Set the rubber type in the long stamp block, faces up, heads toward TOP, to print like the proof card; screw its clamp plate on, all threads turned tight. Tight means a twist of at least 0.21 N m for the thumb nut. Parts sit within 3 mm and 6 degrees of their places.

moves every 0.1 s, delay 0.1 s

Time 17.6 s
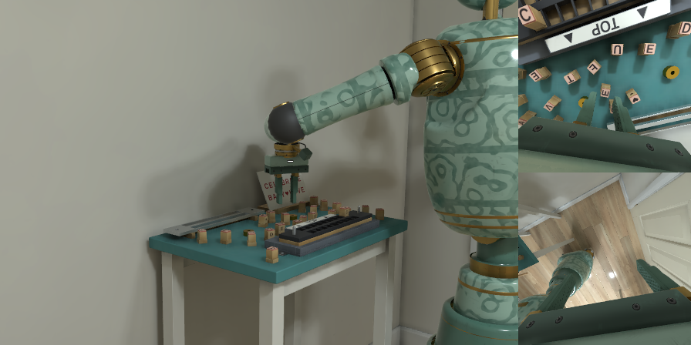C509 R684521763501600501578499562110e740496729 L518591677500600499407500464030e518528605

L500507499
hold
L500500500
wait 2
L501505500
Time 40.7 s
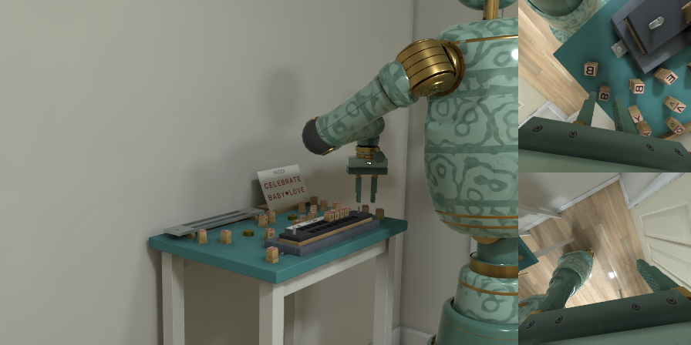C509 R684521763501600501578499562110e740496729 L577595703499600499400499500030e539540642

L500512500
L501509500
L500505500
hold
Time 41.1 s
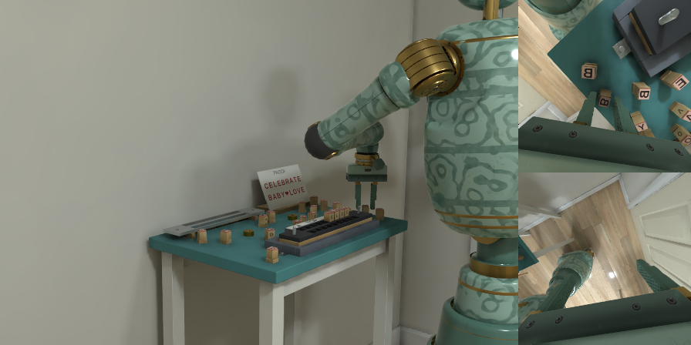C509 R684521763501600501578499562110e740496729 L577599703500600499400500500030e540541641

hold
L500500499501500500470
hold
hold
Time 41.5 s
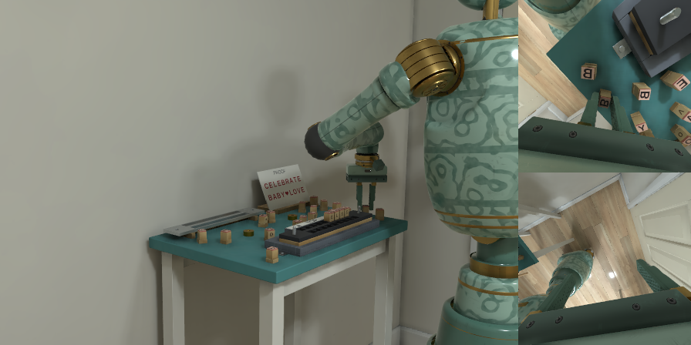C509 R684521763501600501578499562110e740496729 L577599703500600500400500500017e540542641

hold
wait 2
L500490500
L499478499500501501500
L497462495500502501500e488482503
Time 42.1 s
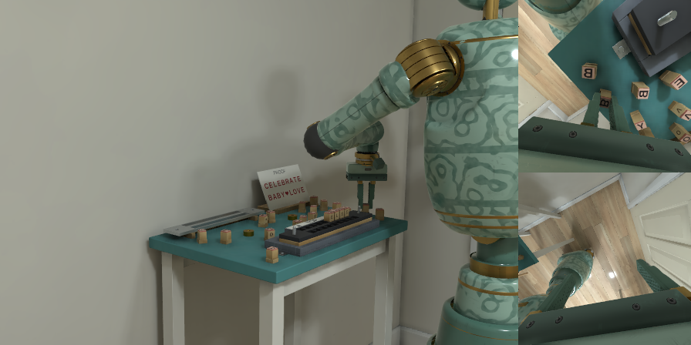C509 R684521763501600501578499562110e740496729 L577597703500600500400500500017e540541641

L493452488499504500500
L483457474499509500500
L474469460499514500500
L468485450499518500500e469492452
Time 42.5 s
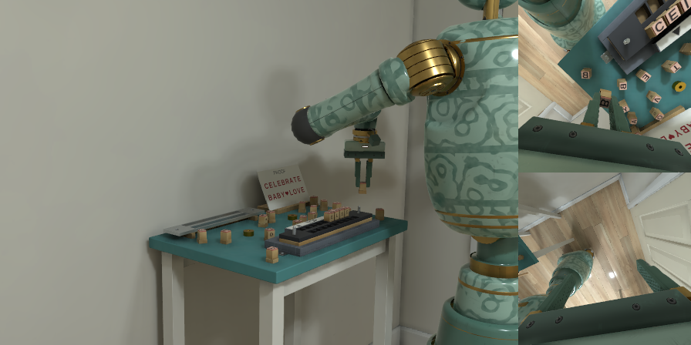C509 R684521763501600501578499562110e740496729 L573580696499600501400499509017e532532639

L466494446499519500500e473499443
L465500445499519500500e478500438
L465500445499520500500e483496435
L465500445499520500500e488492432
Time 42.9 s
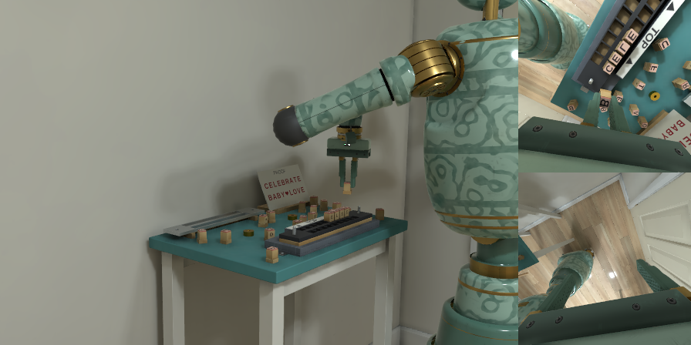C509 R684521763501600501578499562110e740497729 L559577674499600501406499535017e520530617

L466501445499519500500e493488432
L469504450499518500500e498486436
L472509456499516501500
L482518472499510501500
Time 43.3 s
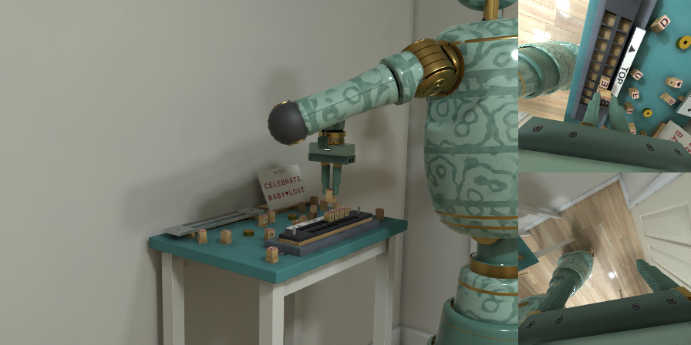C509 R684521762501600501578499562110e740496729 L544579651500600500421500561017e517524584

L492525486500505500500
L498521496
L499513499
L500506500
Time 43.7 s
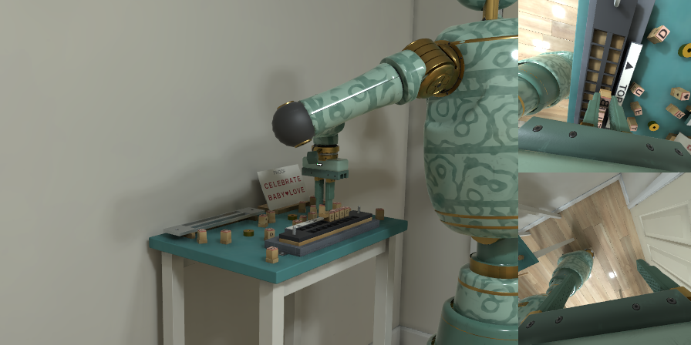C509 R684521763501600501578499562110e740496729 L542587647500600500424500565017e519526579

hold
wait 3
L500501500
L500503500
L500504500
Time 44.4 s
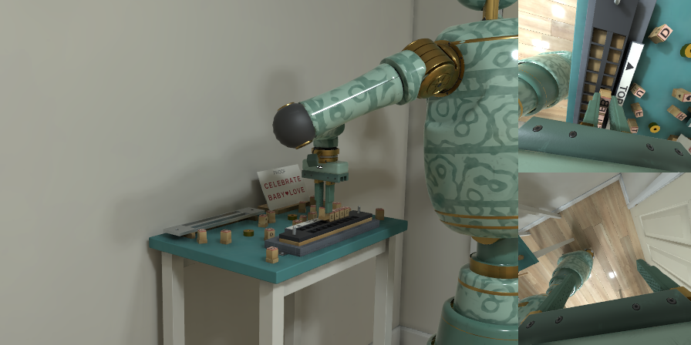C509 R684521762501600501578499562110e740496729 L542588647500600500423500564017e519527579

L500505499
L500505499
L500506500
L500506500
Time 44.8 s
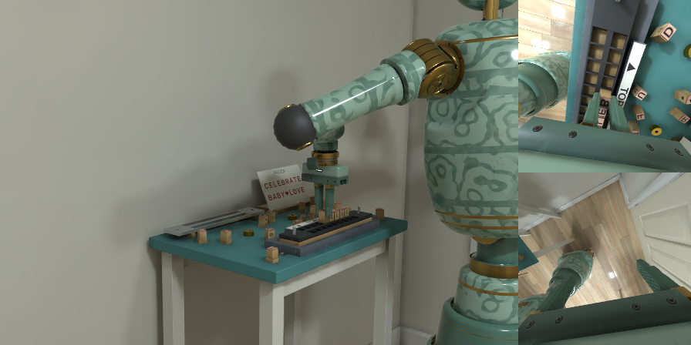C509 R684521762501600501578499562110e740496729 L542590647500600500424500564017e520527579

L501506500
hold
L500501500500500501510
L500500500500500500504
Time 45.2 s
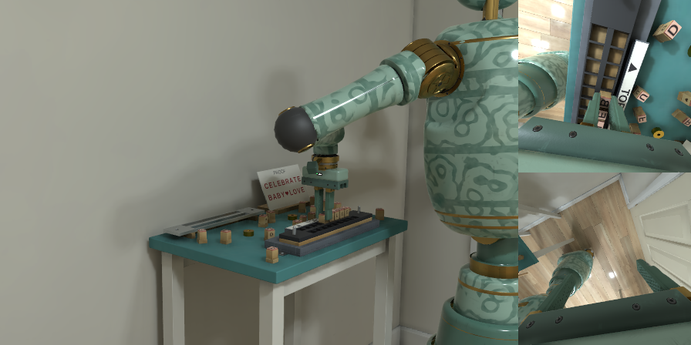C509 R684521762501600501578499562110e740496729 L542592647500600500423500564017e520528579

hold
hold
hold
hold
L500490499
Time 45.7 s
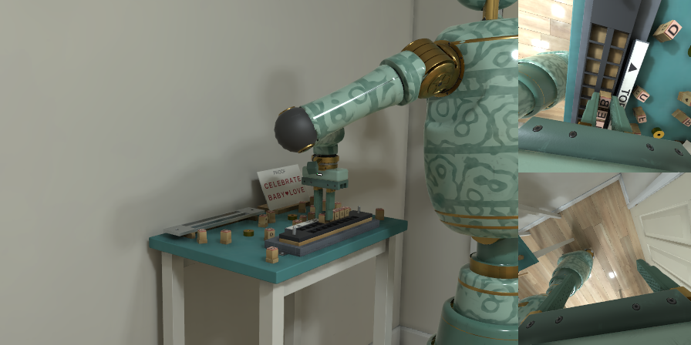C509 R684521762501600501578499562110e740496729 L542592647500600500423500564021e520528579

L499481500500501500500
L495475505500508500500
L489475512499518500509
L481484520499531500500
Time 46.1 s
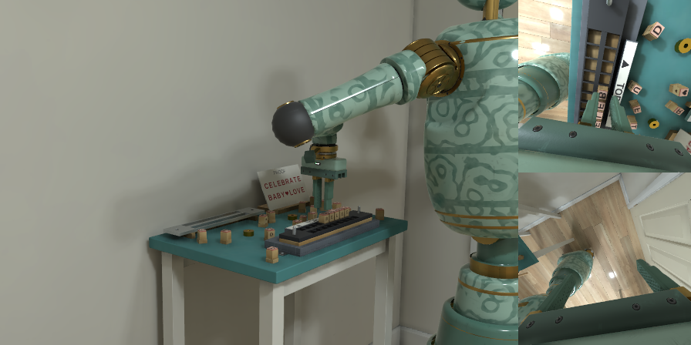C509 R684521762501600501578499562110e740496729 L539583650499600500432500573030e518525581

L475494527500541500500
L472499530500545500500
L472500530500547500500
L471500531501547501500
